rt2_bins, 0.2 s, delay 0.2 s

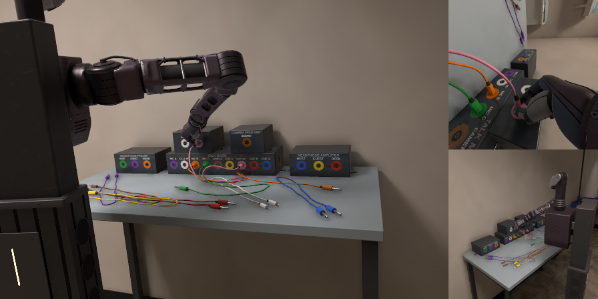R 515 -285 130, 69 -22 -69, 30 95 0, 1, tips 15 30 104, 15 49 106, 6 38 53, -8 36 47, -19 35 43. Base. Camera -843 -547 363, 97 12 -19, 10 -99 -8

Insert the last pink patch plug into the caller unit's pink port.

0 126 129 128 128 128 129 225 127 124 128 127 132 127 128 128 129 128 127 129 128 128 129 128 128 128
